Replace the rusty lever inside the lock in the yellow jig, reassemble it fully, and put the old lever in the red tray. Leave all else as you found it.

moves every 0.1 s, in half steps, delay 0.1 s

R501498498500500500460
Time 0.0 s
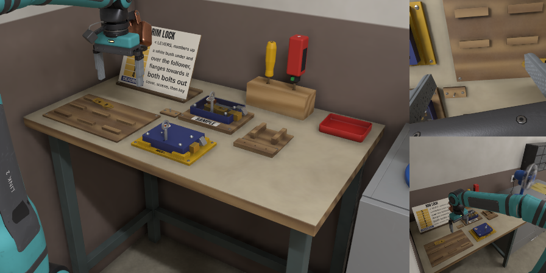C528 R444615540500600500409500542110

R515500480500502500460
R540500451500506500460
R569502416500510500460
R590502392500512500460
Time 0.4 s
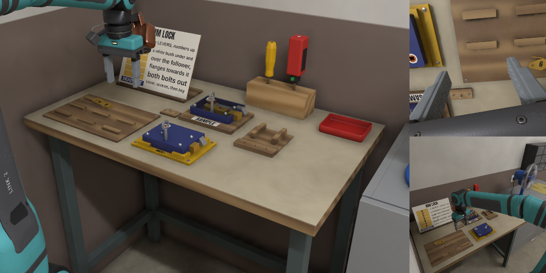C528 R450616534499600500410500544050

R601506381501514498474
R605506377501514498500
R600514383501514498500
R589528394499512497500
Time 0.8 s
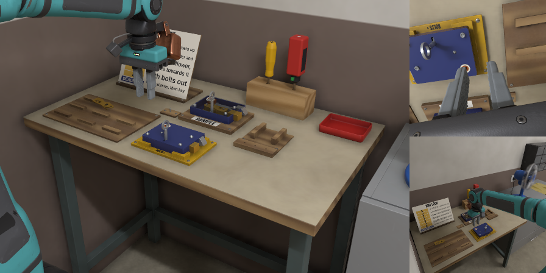C528 R469618511499600501415499553024

R564536425499508497500
R535536458
R511524485
R502512496498500499500
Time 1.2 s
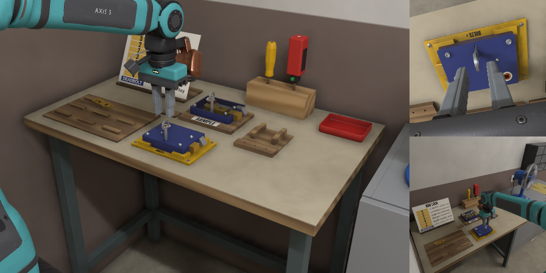C528 R476623503500600501416499555024

hold
hold
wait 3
R499496497
hold
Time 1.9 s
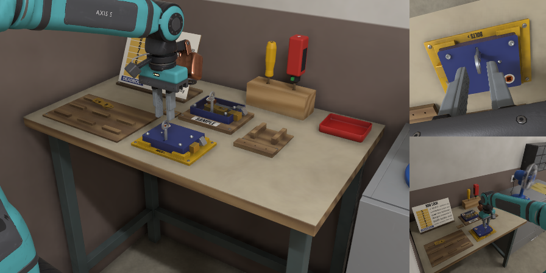C528 R476624503500600500416500555024

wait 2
R498500499
R498514499
R498530499500502500500
R498540499
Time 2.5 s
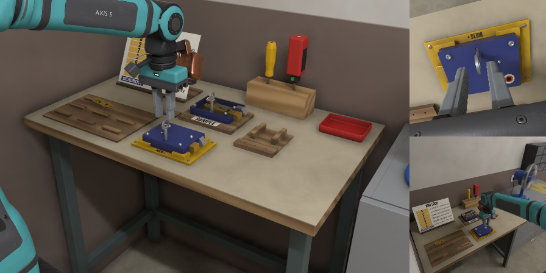C528 R476625503500600500416500555024

R498536499
R498522499
hold
R499502497
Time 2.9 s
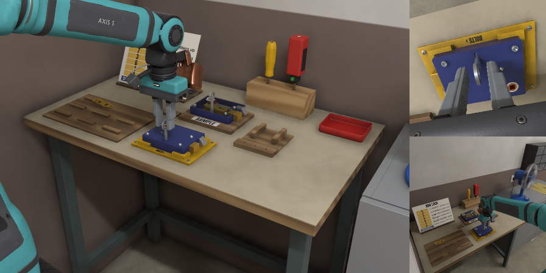C528 R476631504500600500417500556024

hold
R501498498500500500476
hold
hold
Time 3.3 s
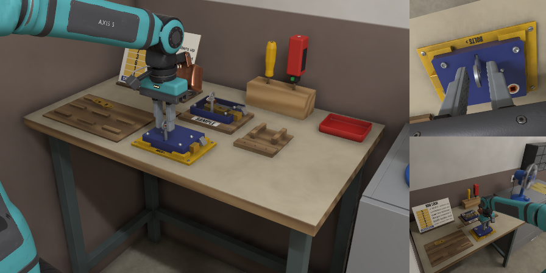C528 R476631503500600500417500556004

hold
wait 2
R498478499
R498456499
R498428506501506498500
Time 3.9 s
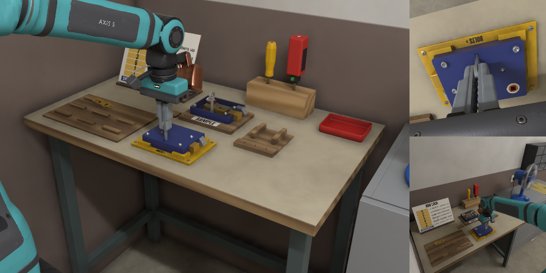C528 R476630504500600500417500556004

R499418517501516498500
R499430556500548500500
R500456593502580501500
R498482625501604503500
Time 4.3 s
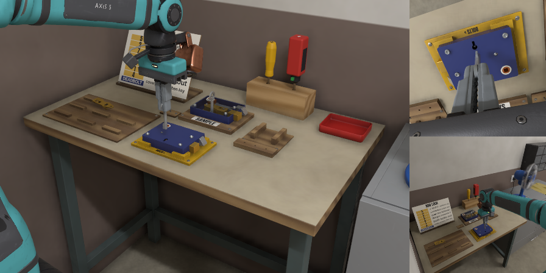C528 R476617509500600500427500568004

R497496633502612501500
R497500633502614501500
R497500633502616501500
R499502634502616501500
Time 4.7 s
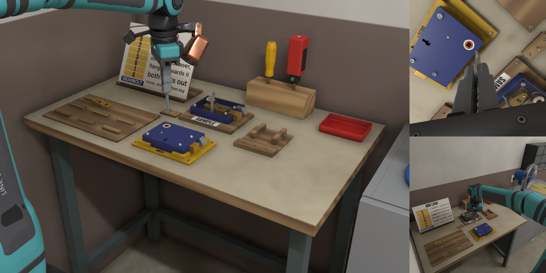C528 R475616532500600500486500599004

R499510629502610501500
R498534605500590500500
R498558573502564501500
R497556538502536501500
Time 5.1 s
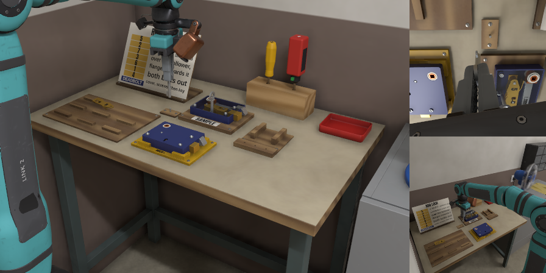C528 R475620554500600499546501589004

R498538514
R499514502
hold
hold
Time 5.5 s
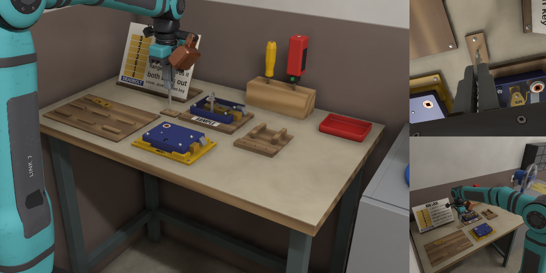C528 R475627557500600500556500583004

hold
R499498497
R497502497
R497506497
R496506498
R498506499
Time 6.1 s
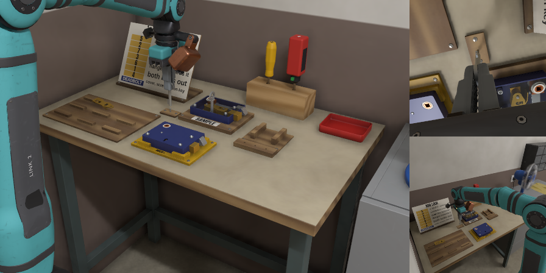C528 R475628557500600500555500583004

R499504497
R499504497
R499504497
R498508499
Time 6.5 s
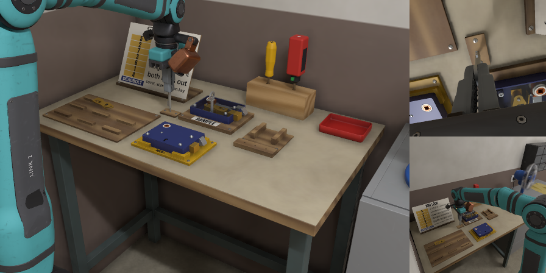C528 R475629557500600500555500583004

R501510498
R499512497
R499510497
R499510497
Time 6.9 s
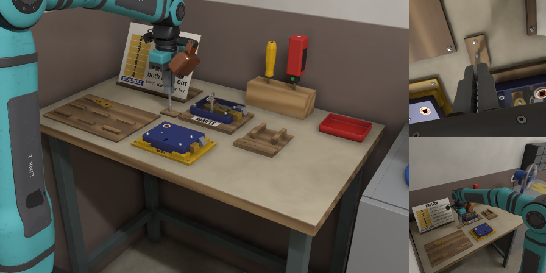C528 R475631557500600501555499583004

hold
hold
hold
hold
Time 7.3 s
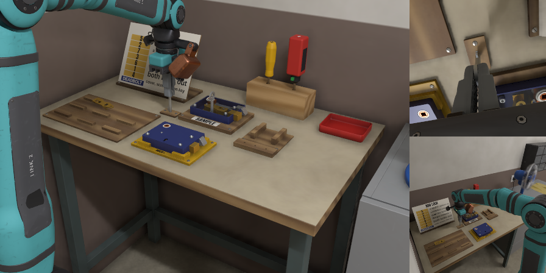C528 R475632557500600501555500583004

R499498497498500499518
hold
hold
hold
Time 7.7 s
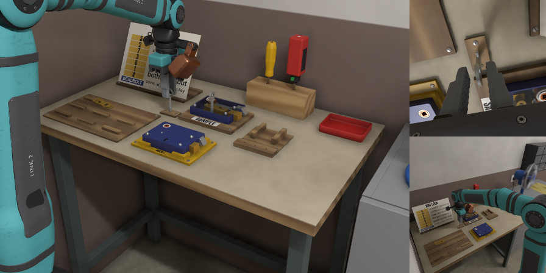C528 R475632557500600500555500583022

R503478499
R506444496502500501500
R532424485506500507540
R572432467511502515540
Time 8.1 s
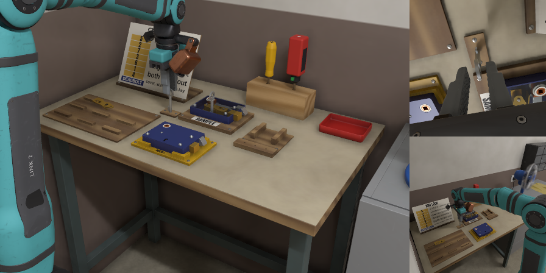C528 R478624555498600502555500583034

R612456453515502521540
R632472446518502525529
R636476444518500525500
R634476443517500527500
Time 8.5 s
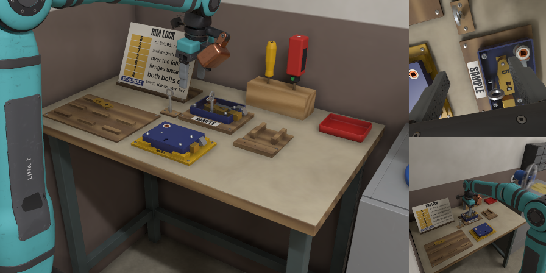C528 R500618547483598512556500583074

R634476443517500527500
R636474444518502525500
R636476444518502525500
R634474443516502524500
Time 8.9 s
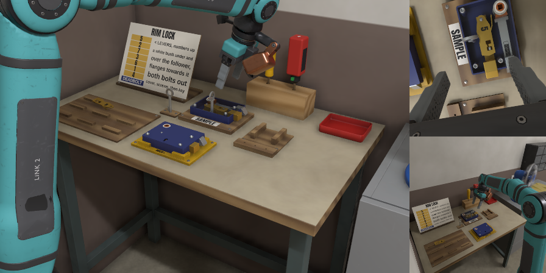C528 R521615538470593522557499582074

R634476447517500527500
R636474454517500527500
R638474475517500527500
R638474507518502525500
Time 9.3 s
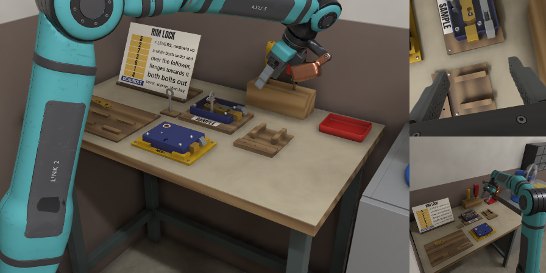C528 R546610530455584531557500582074

R631476545516502524500
R619478579515500521500
R596488602512500518500
R570502613511500515500
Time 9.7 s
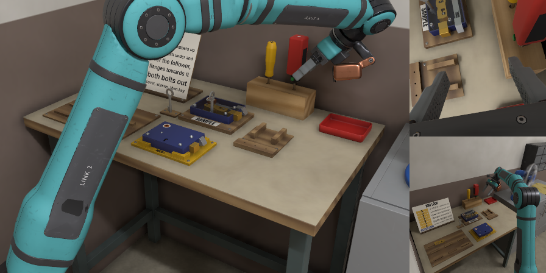C528 R568607540445574538557500582074

R539514598508500512500
R510520565
R491514533
R487506512
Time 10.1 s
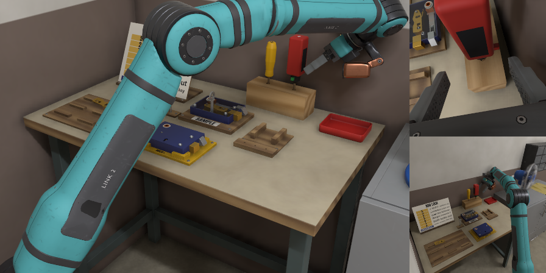C528 R573610553441570541557501582074

R492500503
hold
hold
hold
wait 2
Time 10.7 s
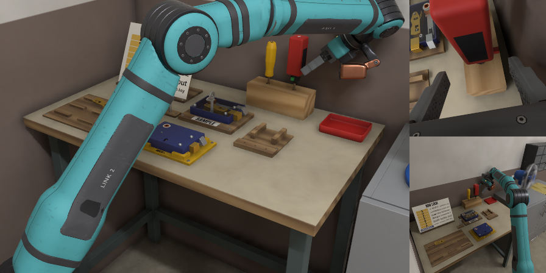C528 R572611554441570541557500582074

R496496500
hold
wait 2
R479518513500502500500
R461540525500504500500
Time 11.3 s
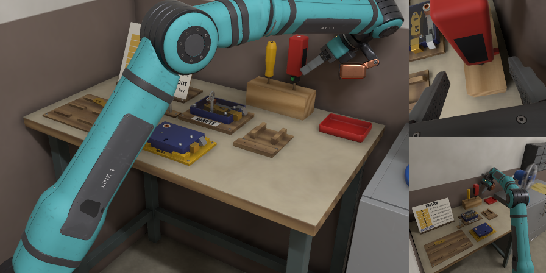C528 R572611554441570541557500582074

R445556534
R445552529501504498500
R455534510
R467516491
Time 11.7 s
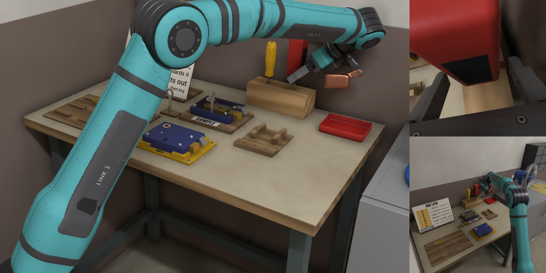C528 R562621559442570543559500580074

R482500482
R491492490
R501474503497500497500
R510452513494500493500
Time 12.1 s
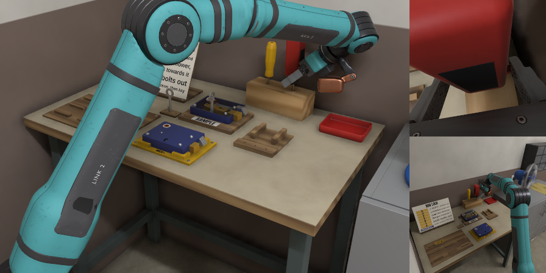C528 R561620558443570543560500580074

R511430515487500484500
R511426515482500475488
R505442509478500469500
R503468503477500467500
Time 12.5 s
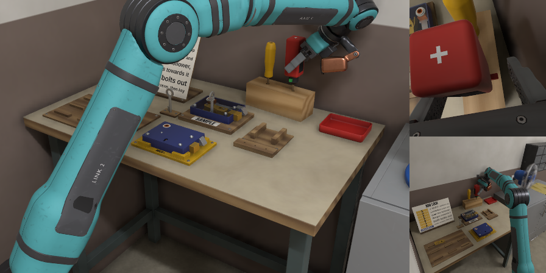C528 R563609561452580535560500580062

R501490498475500466500
R501496498473500465500
R499498497474500463500
R499496497474500463500
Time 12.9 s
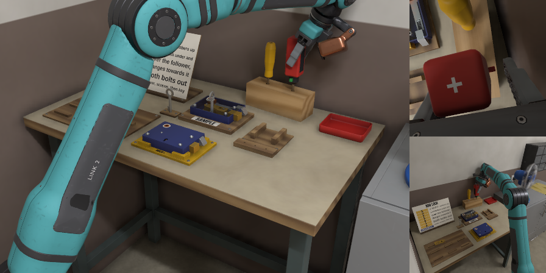C528 R564608560473594520560500580062

R499498497474500463500
R501496498475500466500
R502494496476500469500
R501494498479500472500
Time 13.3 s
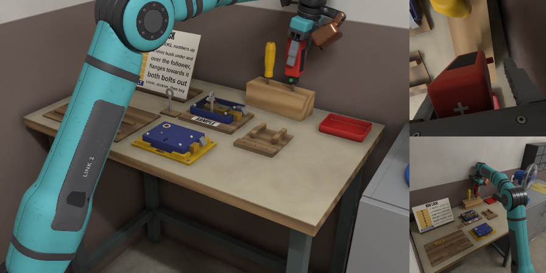C528 R564608560490599507559500580062

R499496497485500479500
R498498499
R499498497498500495500
hold
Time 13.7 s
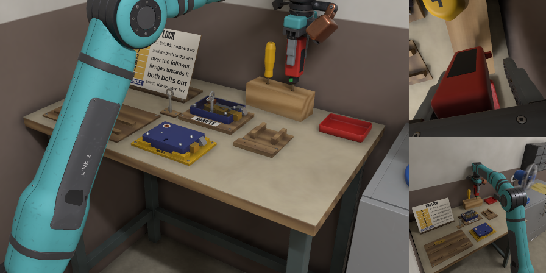C528 R565608560499600500559500580062

hold
R496496498500500500460
R496498498500500500460
R498498499500500500460
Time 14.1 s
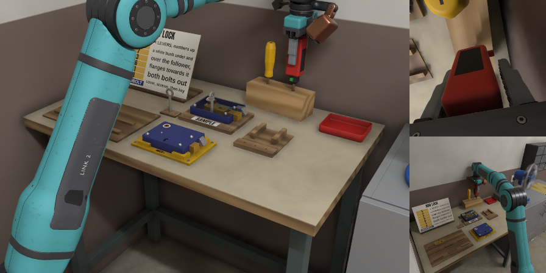C528 R565608560500600500559500580042

R497498501500500500490
R498498499500500500490
R498498499500500500490
hold
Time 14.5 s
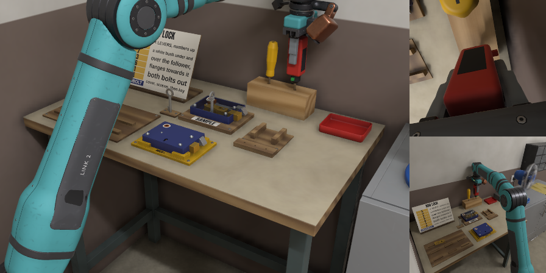C528 R565608560500600500559500580042

hold
hold
hold
R496498498500500500532
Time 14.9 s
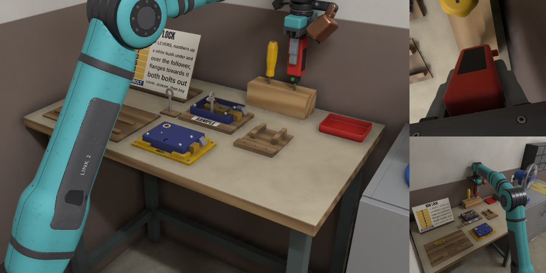C528 R565608560500600500559500580052

hold
hold
hold
hold
R497498501505500504500
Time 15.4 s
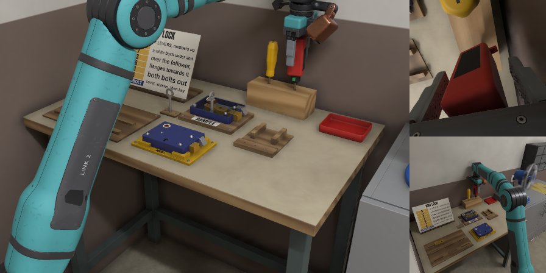C528 R565608560499600500559500580074

R497498501512500513500
R496498500518500525500
R496498500522500531500
R495498502525500534500
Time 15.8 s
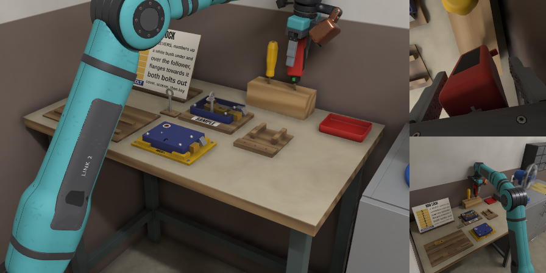C528 R564608560488599509559500580074

R495498502525500534500
R495498502527500535500
R496496500525500534500
R496496500528500533500
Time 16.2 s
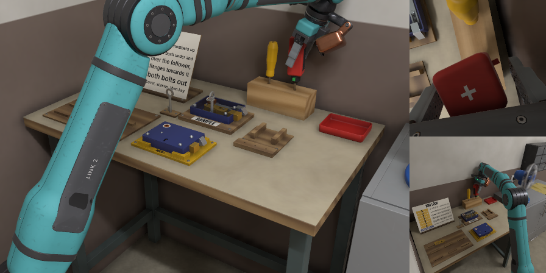C528 R564609561468592524559500580074

R496496500525500534500
R495502502524506536500
R495510502519516538500
R493526506513530542500
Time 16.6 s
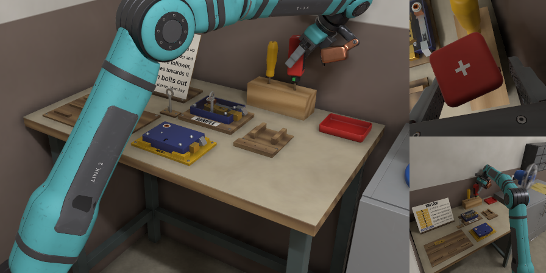C528 R564609561451579537562502578074

R492540508505542545500
R495544507500538541500
R496538505498524525471
R497524501
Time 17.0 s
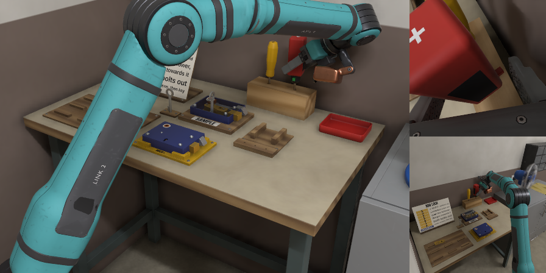C528 R563617562443564551575517563074

R496510498499502502500
hold
hold
hold
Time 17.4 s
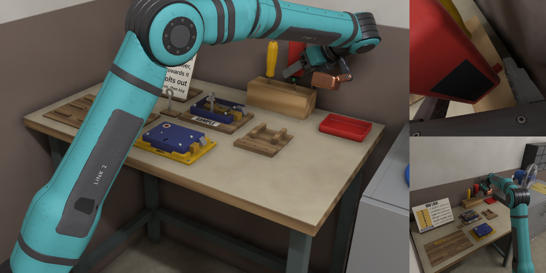C528 R563618562443564551576518563055

hold
hold
R498498499500500500521
hold
hold
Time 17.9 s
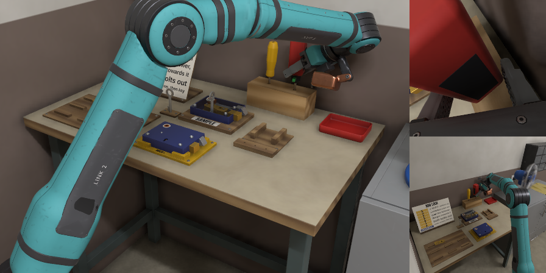C528 R563618562442564551576518563076

hold
R496494498501500498500
R497482497501492492500
R500462496504480480500
R502446494503464467500
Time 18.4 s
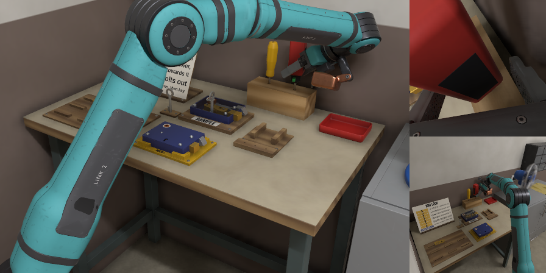C528 R563617562443565550575516565076

R504444491503452456496
R501458492496454453500
R500474494489466454500
R500488496483480456500
